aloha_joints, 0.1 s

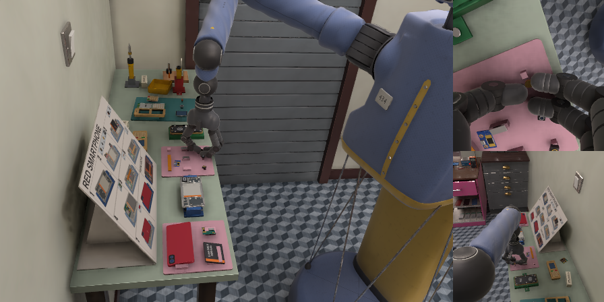R joints 115 58 -126 126 -71 1 14, 597 -360 9, 2 0 -100, -77 64 -2, 1, tips 0 -13 159, 15 12 160, -15 10 160. Torso joints 586. Camera 998 709 800, -35 -75 -56, -92 38 7
[2.013, 1.013, -2.204, 2.201, -1.234, 0.016, 0.240, 0.01, 0.000, -0.013, 0.159, 0.015, 0.012, 0.160, -0.015, 0.010, 0.160, 0.586]

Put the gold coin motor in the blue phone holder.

[2.013, 1.013, -2.204, 2.201, -1.234, 0.016, 0.240, 0.00, 0.000, -0.011, 0.158, 0.015, 0.010, 0.160, -0.015, 0.009, 0.160, 0.586]
